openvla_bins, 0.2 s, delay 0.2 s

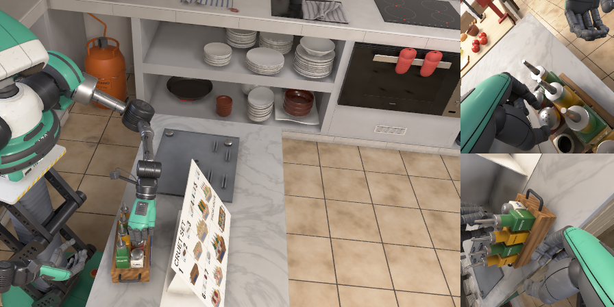R -453 281 1285, 30 -55 78, 56 76 33, 30, tips 15 24 125, 21 70 125, 4 69 125, -12 70 122, -28 72 109. L -285 257 1348, -8 74 67, 12 -66 74, 16, tips 15 -25 125, 15 -68 125, 7 -44 75, -10 -40 66, -21 -39 60. Base. Camera 1232, 9 -75 -66

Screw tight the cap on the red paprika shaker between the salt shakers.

128 128 128 128 128 128 80 128 128 128 128 128 128 128 128 128 128 128 128 128 128 128 128 128 128 134 70 77 21 129 125 128 128 131 128 128 128 127 128 128 128 128 128 128 128 128 128
